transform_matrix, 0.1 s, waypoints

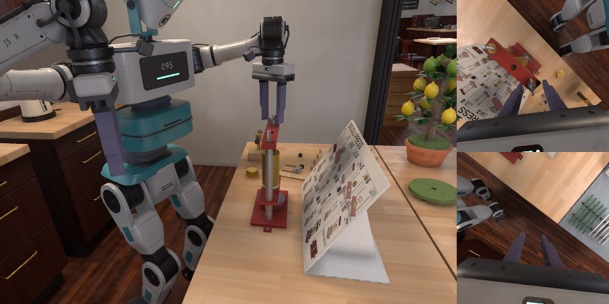R 400 -395 349, 0 0 -100, 77 -64 0, 42. L 460 121 296, 0 0 -100, -96 28 0, 52. Base. Camera 850 -665 571, -54 74 -41, 82 56 -6
right matrix: 0.641 0.768 0.005 0.400 0.768 -0.641 0.001 -0.395 0.004 0.003 -1.000 0.349; gripper: 0.042
left matrix: -0.276 -0.961 0.000 0.460 -0.961 0.276 -0.001 0.121 0.001 0.000 -1.000 0.296; gripper: 0.052
base: 0.000 0.000 0.000

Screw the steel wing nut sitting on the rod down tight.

left matrix: -0.271 -0.963 -0.001 0.455 -0.963 0.271 -0.001 0.121 0.001 0.000 -1.000 0.302
